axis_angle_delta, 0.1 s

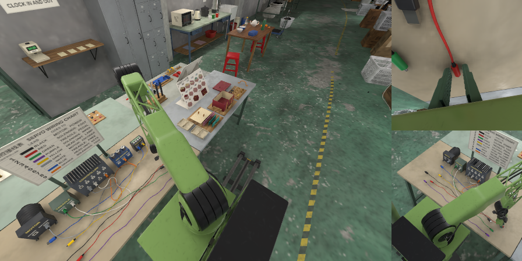R 550 -245 7, 2 -34 -94, 100 8 0, 24. Base. Camera -12 133 1062, 40 -52 -75, -79 -61 0

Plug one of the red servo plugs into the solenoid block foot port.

position: 0.0 -0.1 -0.3; rotation: 0.00 -0.95 0.30 0.1; gripper: 0.0
